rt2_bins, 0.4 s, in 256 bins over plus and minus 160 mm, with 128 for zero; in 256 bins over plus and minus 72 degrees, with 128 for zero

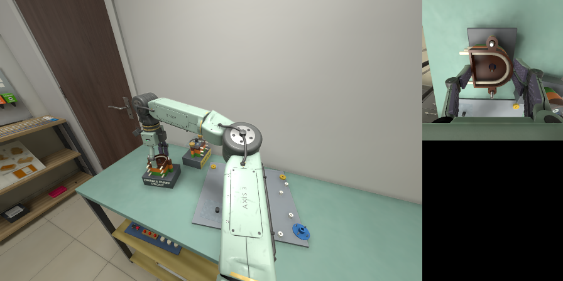R 611 430 923, 0 0 -100, 98 21 0, 76. Base. Camera 239 34 1314, 79 32 -52, 37 -93 0

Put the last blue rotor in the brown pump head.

0 128 127 140 128 128 127 80 128 128 128
